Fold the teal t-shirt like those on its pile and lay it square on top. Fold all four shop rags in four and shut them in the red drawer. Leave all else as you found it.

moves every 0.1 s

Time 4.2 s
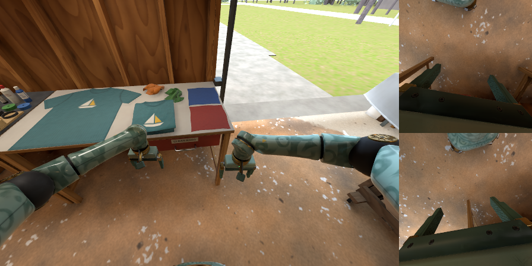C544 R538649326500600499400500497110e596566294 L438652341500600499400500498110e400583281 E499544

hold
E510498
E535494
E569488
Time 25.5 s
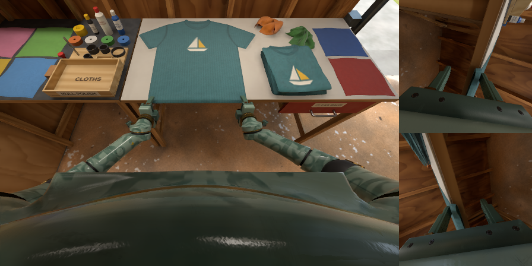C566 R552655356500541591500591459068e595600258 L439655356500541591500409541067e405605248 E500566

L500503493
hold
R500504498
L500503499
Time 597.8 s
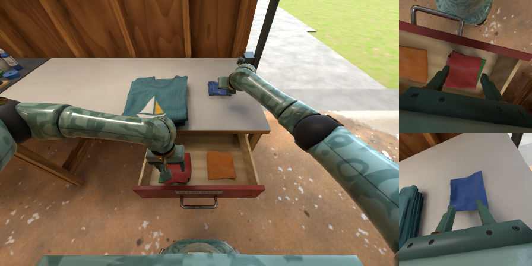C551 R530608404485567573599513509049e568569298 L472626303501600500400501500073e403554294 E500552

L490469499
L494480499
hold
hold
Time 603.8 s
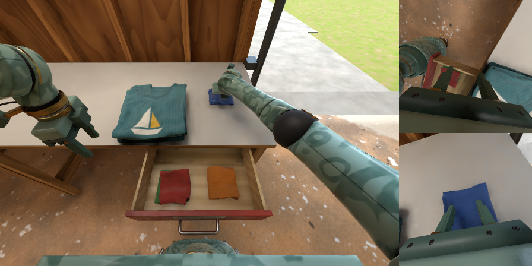C551 R527617404500572569600500500049e554566300 L422587302500600500482500598057e367538257 E500552

R500506500
R500505499
R500504496
R500501493
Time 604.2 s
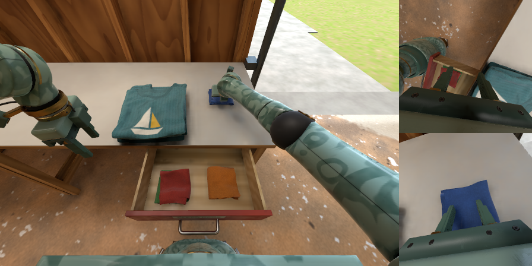C551 R527620404500572570600500500049e554567299 L422587302500600500482500598057e367538257 E500552

R500500492
R500500490
R499500485
R499500479
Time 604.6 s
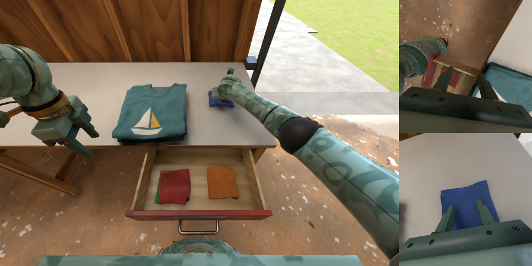C551 R527620399500572570600500500049e561571298 L422587302500600500482500598057e367538257 E500552

R499499476
R499499476
R499500476
R499500476
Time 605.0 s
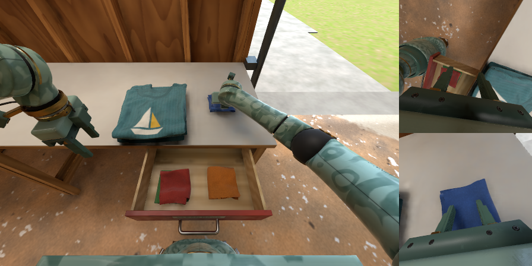C551 R526620389500572570600500500049e571577294 L422587302500600500482500598057e367538257 E500552

R499500476
R498500476
R498500476
R499500478
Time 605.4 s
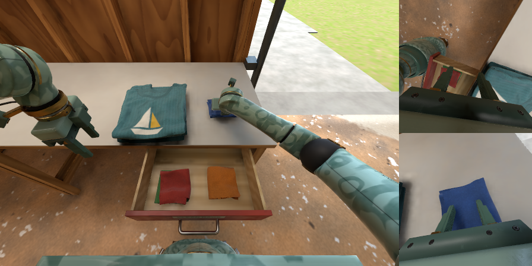C551 R526620379500572570600500500049e577582290 L422587302500600500482500598057e367538257 E500552

R500500486
hold
R500500499
hold
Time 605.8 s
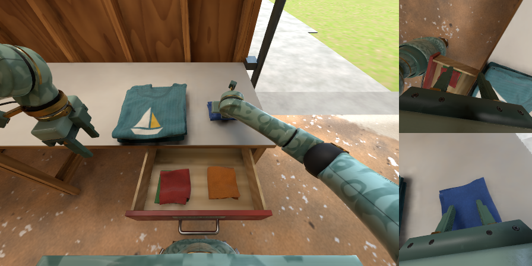C551 R526620376500572570600500500049e578583289 L422587302500600500482500598057e367538257 E500552

R500499497
R499500488
R498500477
R498500470
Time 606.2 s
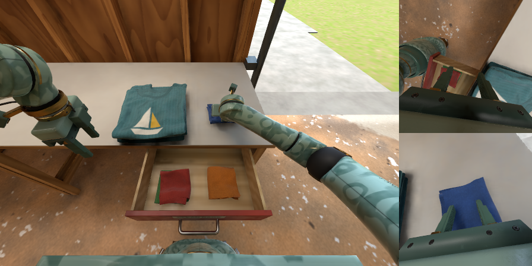C551 R525620369500572570600500500049e580585287 L422587302500600500482500598057e367538257 E500552

R498500469
R498500470
R497500470
R498500470
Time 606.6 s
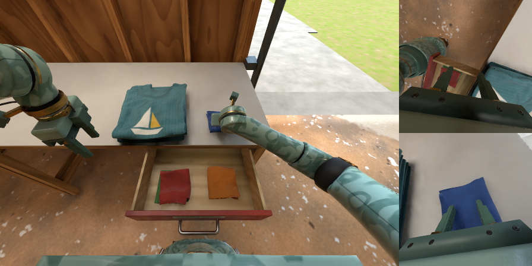C551 R524620357500572570600500500049e585589282 L422587302500600500482500598057e367538257 E500552

R498500470
R498501470
R497501470
R497500470
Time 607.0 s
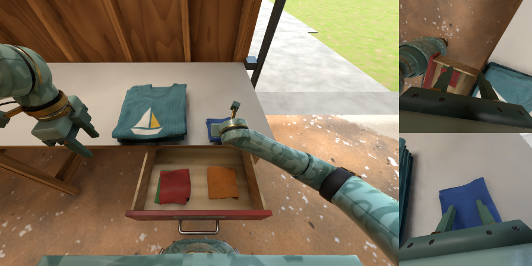C551 R523620344500572570600500500049e587593276 L422587302500600500482500598057e367538257 E500552

R498500471
R499500476
R499500483
R499500486
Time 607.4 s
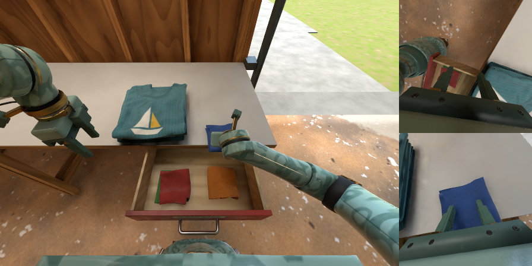C551 R522619335500572570600500500049e588597272 L422587302500600500482500598057e367538257 E500552

R500500487
R500500492
R500500497
hold
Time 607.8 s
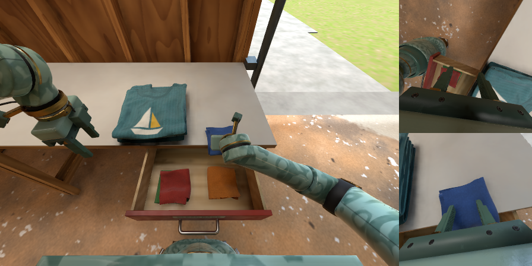C551 R522620332500572570600500500049e588598271 L422587302500600500482500598057e367538257 E500552

hold
hold
hold
R500493500
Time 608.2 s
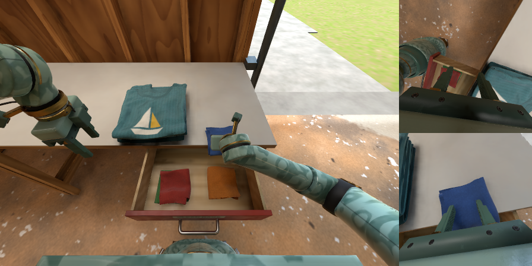C551 R522619332500572570600500500049e588598271 L422587302500600500482500598057e367538257 E500552

R500485500
R500480500
R500481499500501501503
R500487499501504506500
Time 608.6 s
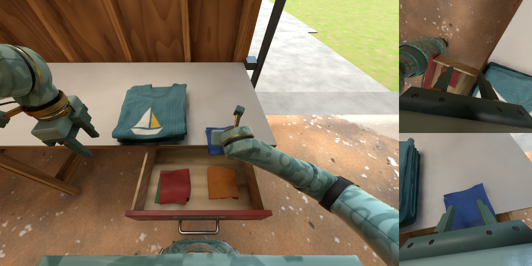C551 R522612332500572570600501499052e587597272 L422587302500600500482500598057e367538257 E500552

R500493498502508510504
R500496497503510513500
R499497497503510513503
R500497497503510513500
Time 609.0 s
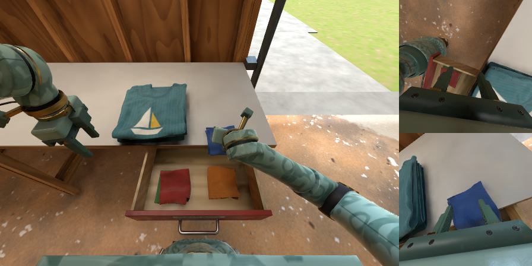C551 R522611332497569572598517488059e586600269 L422587302500600500482500598057e367538257 E500552

R500497497503510513503
R499496497503510513500
R499496497502510514503
R500497497502510514500
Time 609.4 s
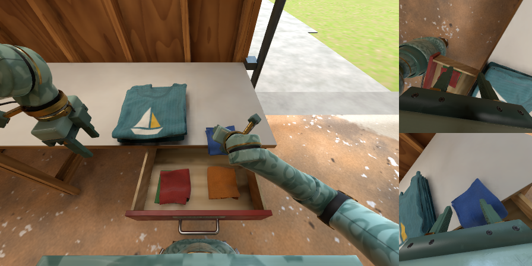C551 R522609330494566575588539473065e586603265 L422587302500600500482500598057e367538257 E500552

R500497497503510513503
R500496497503510513500
R500496498503510513503
R500497497503510513500
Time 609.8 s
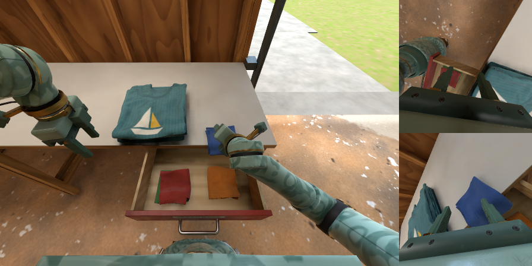C551 R522608329494561579575556463071e585606260 L422587302500600500482500598057e367538257 E500552

R500497497503510513504e498505491
R500496497503510513500
R500496497502510513500
R500497497502510513500
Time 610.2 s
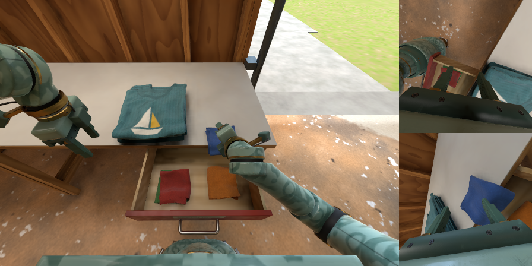C551 R522607328494558582559568456075e583609256 L422587302500600500482500598057e367538257 E500552

R500497497503510513506
R501496497503510513500
R501496497503510513503
R500496497503510513500
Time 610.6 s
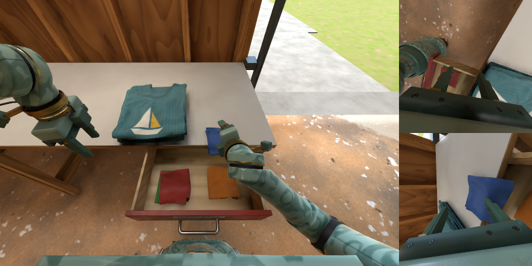C551 R522605327496553585535580452084e580611251 L422587302500600500482500598057e367538257 E500552

R500497497503510513503
R500497497503510514500
R501496497503510514503
R501497497502510513500
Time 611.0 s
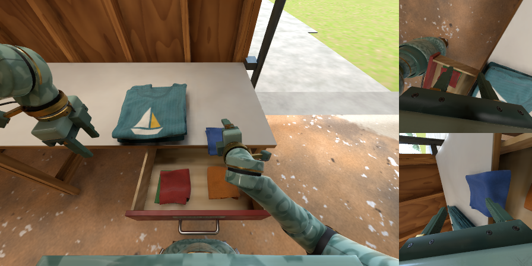C551 R522604326498549587511587452090e576614246 L422587302500600500482500598057e367538257 E500552

R500497497502509512500
R500498498502506507500
hold
hold
B499500500
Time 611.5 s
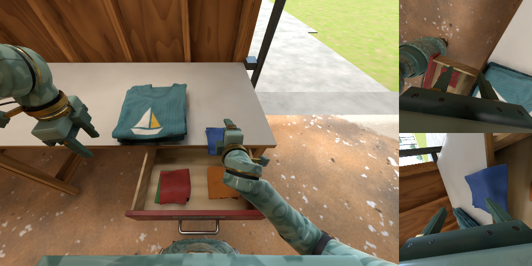C551 R522603326500547588500588453090e573615243 L422587302500600500482500598057e367538257 E500552

B490500500
B475499500
B461499500
B456499500
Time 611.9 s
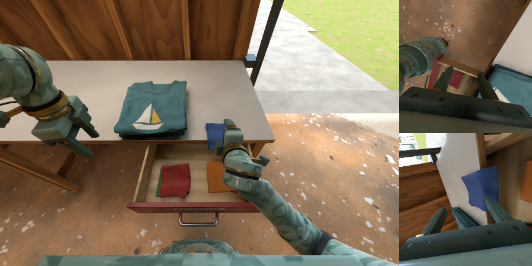C552 R522603326500547588501588453090e573615243 L422587302500600499482501598057e367538257 E500552

R500499498500500501500 B460499500
B474499500
hold
hold
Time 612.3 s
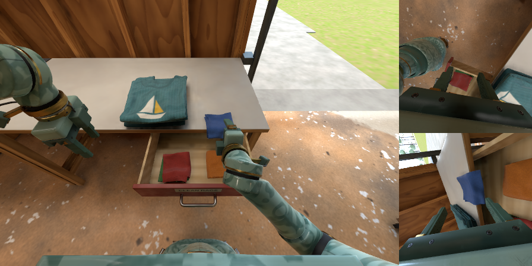C551 R522603326500547588500588453090e573616244 L422587303500600500482500598057e367538258 E500552

hold
hold
hold
hold
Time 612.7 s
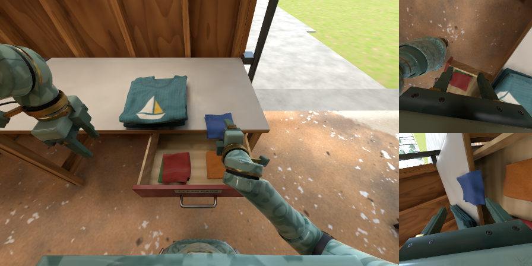C551 R522603326500547588500588453090e573615244 L422587303500600500482500598057e367538257 E500552

hold
R500512499503500500500
R500525498507500500500
R501532498508500500500
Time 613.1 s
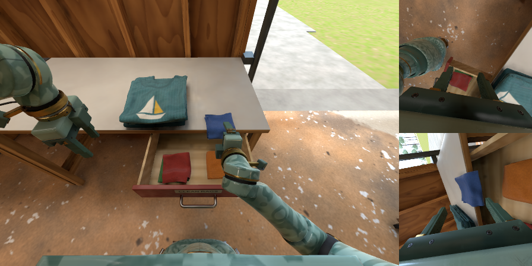C551 R522607326500545589500589455090e578615241 L422587302500600500482500598057e367538257 E500552

R500532498508500500500
R500532498508499500500
R500530498508499499500
R500519498
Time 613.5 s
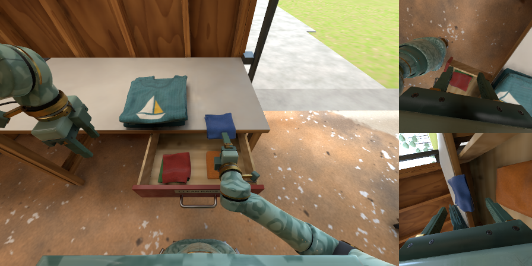C551 R522621325500532595500595468090e584614237 L422587302500600500482500598057e367538257 E500552

R500507499502500500500
hold
hold
R500502519500500500503e498498516
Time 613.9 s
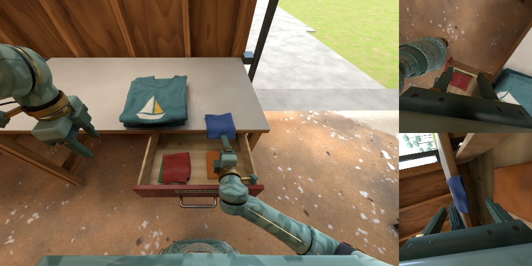C551 R522623325500531595500595469090e585614237 L422587302500600500482500598057e367538257 E500552

R500505536500500500503e495496528
R500504537
R500501526
R500499520501500500500
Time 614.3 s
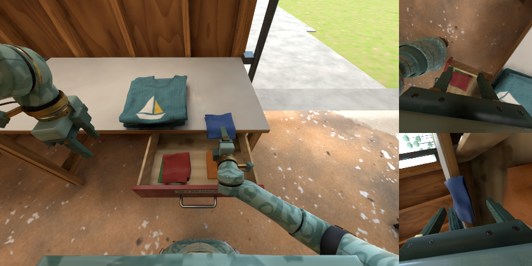C551 R522625338500530595500595470093e583612246 L422587302500600500482500598057e367538257 E500552

R500499520
R500500521501500500500
R500499520501500500500
R501499519
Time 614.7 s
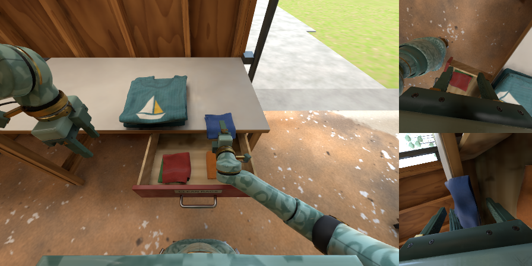C551 R522625347500529596500596471093e581611252 L422587302500600500482500598057e367538257 E500552

R500499518501500500493
R500498510502500500500
R500497500503499500494
R500497494503499500500
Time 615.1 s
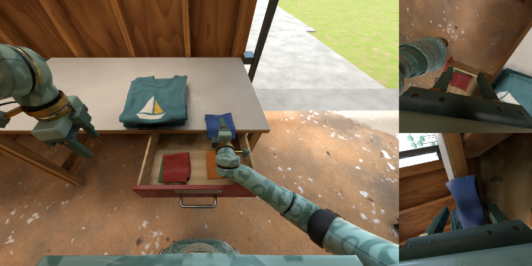C551 R522625351500526596500596474080e580610254 L422587302500600500482500598057e367538257 E500552

R500497494502500500493
R500497494502500500500
R500496493503500500493
R500497492e504500497
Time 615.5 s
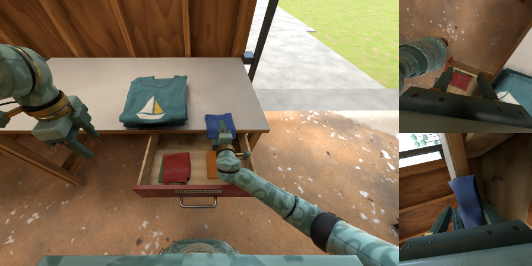C551 R522623349499523597500597477066e581611253 L422587302500600500482500598057e367538257 E500552

R500497493502500500492
R500497495502500500500
R500497495502500500492
R500496496
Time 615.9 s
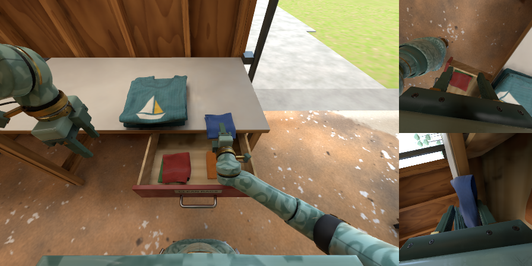C551 R522622346499520598500598480050e582611252 L422587302500600500482500598057e367538257 E500552

R500496496501500500490
R500497497502500500500
R500497497502500500490
R500497498
